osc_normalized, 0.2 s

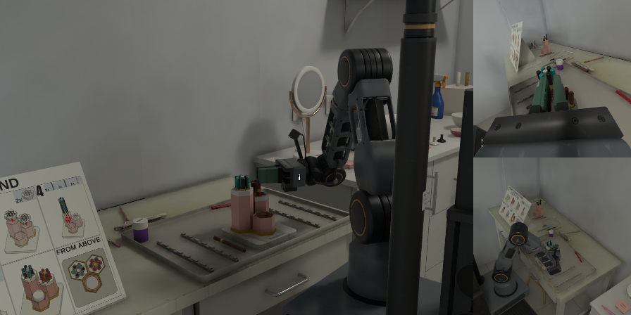R 422 -47 161, 60 80 1, 80 -60 0, 9. Base. Camera -386 956 537, 65 -72 -25, -75 -66 -2

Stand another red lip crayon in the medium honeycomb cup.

[0.000, 0.000, 0.000, 0.000, 0.000, 0.000, 0.58, 0.000, 0.000, 0.000]
